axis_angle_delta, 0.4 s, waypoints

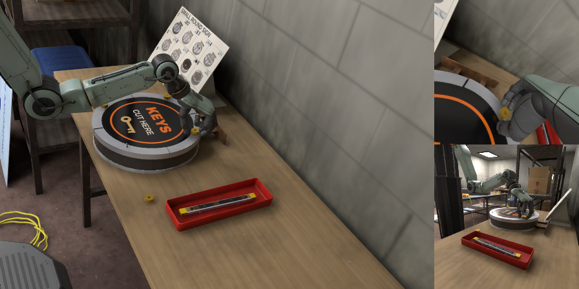R 701 -98 101, 0 0 -100, 95 -31 0, 34, tips 19 28 148, 31 81 150, 8 82 149, -13 50 71. Base. Camera 76 -1087 908, 48 65 -59, 86 -49 16

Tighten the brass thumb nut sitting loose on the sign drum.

position: 0.4 0.2 0.0; rotation: 0.42 0.42 0.80 0.3; gripper: 3.3; thumb: 0.1 0.2 0.0; index: 0.0 0.2 0.0; middle: 0.0 0.1 0.1; ring: 0.0 -0.1 0.7
base: 0.0 0.0 0.0
